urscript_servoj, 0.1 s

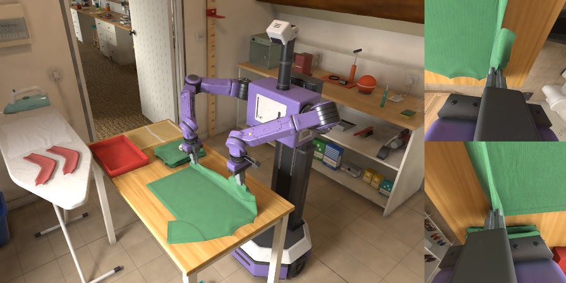R joints 101 42 68 101 -50 -94 -6, 475 -166 851, -14 0 -99, 99 -2 -14, 3. L joints 130 34 43 101 -29 -85 -21, 478 179 930, -14 0 -99, -99 2 14, 4. Torso joints 701. Base. Camera 1245 968 1763, -53 -68 -50, -79 61 0
servoj([1.7549, 0.7329, 1.1864, 1.7625, -0.8770, -1.6328, -0.1005]) # right
rq_move(246) # right
servoj([2.2649, 0.5885, 0.7569, 1.7693, -0.5043, -1.4759, -0.3741]) # left
rq_move(245) # left
set_torso([0.701])
set_base([0.000, 0.000, 0.0000])

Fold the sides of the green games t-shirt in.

servoj([1.7543, 0.7306, 1.1865, 1.7566, -0.8714, -1.6354, -0.1033]) # right
rq_move(254) # right
servoj([2.2584, 0.5810, 0.7586, 1.7484, -0.4954, -1.4837, -0.3828]) # left
rq_move(254) # left
